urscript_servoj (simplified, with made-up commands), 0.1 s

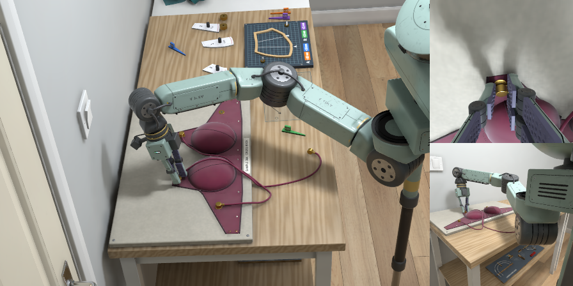R joints 52 106 -91 65 -67 106 36, 771 -176 41, -21 8 -97, -35 -94 0, 15. Torso joints 575. Base. Camera 798 1261 1366, -7 -76 -65, -98 16 -8
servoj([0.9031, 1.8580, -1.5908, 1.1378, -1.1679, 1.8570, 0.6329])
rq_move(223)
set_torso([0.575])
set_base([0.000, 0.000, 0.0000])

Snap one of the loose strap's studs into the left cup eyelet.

servoj([0.9027, 1.8563, -1.5904, 1.1406, -1.1697, 1.8515, 0.6351])
rq_move(228)
